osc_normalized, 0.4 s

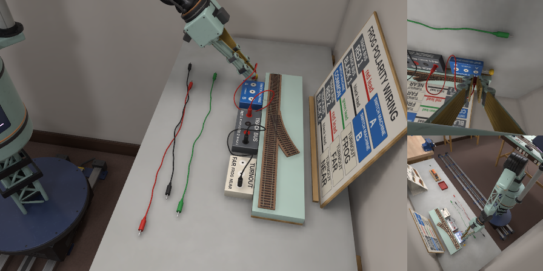R 606 676 940, 55 38 -74, -58 81 -1, 10. Base. Camera 1155 -53 1595, -49 48 -73, 70 72 0

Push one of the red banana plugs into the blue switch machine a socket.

[0.008, 0.007, -0.020, 0.000, 0.000, 0.000, 0.94, 0.000, 0.000, 0.000]
